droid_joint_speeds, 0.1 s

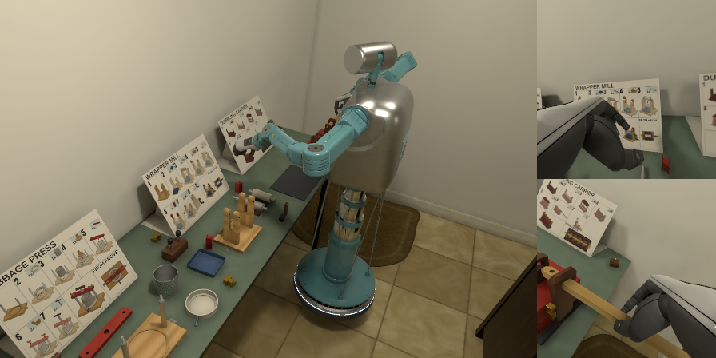R joints 52 112 -91 105 143 -20 -42, 277 -534 164, -4 25 -97, 100 -5 -6, 4, tips 15 33 124, 16 59 126, 7 45 63. L joints 37 90 -43 129 49 -48 95, 449 347 277, 25 -43 -87, -87 -50 0, 26, tips 15 -19 124, 15 -75 125, 6 -44 74. Torso joints 404. Base. Camera -246 1670 1175, 33 -76 -56, -90 -44 7

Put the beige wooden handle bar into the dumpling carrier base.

[-0.29, 0.04, 0.20, 0.30, -0.19, 0.27, 0.29, 1.00, 0.000, 0.000, 0.000, 0.000, 0.000, 0.000, 0.000, 0.000, 0.000, 0.00, 0.00, 0.00, 0.00, 0.00, 0.01, 0.00, 0.73, 0.000, 0.000, 0.000, 0.000, 0.000, 0.000, 0.000, 0.000, 0.000, 0.000, 0.000, 0.000, 0.00]
